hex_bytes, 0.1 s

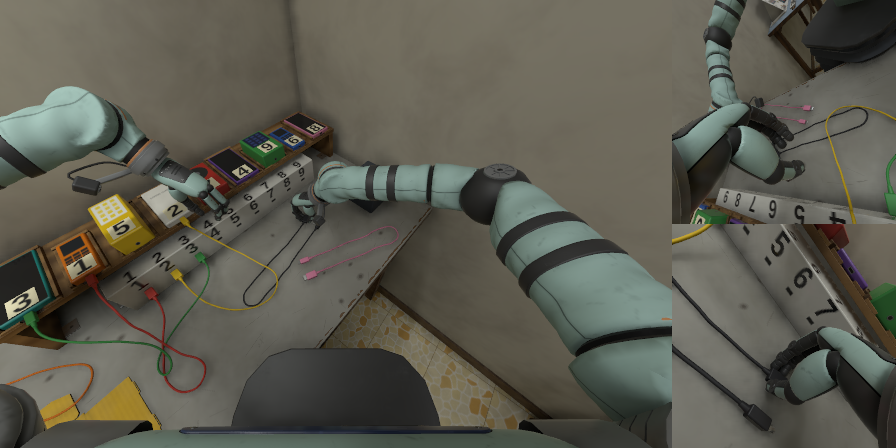R -90 520 398, 0 100 0, -87 0 49, 12, tips 13 26 104, 20 50 106, 6 51 105. L -255 353 284, 0 100 0, -99 0 12, 26, tips 12 -20 104, 20 -59 105, 5 -59 105. Base. Head 0 48. Camera 533, 0 81 59, 100 0 0

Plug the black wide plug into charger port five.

7FE8017AD800800800FFF8008008008008008008008008007D07B9815803801839AD1800800800800800800800800800800800800800800
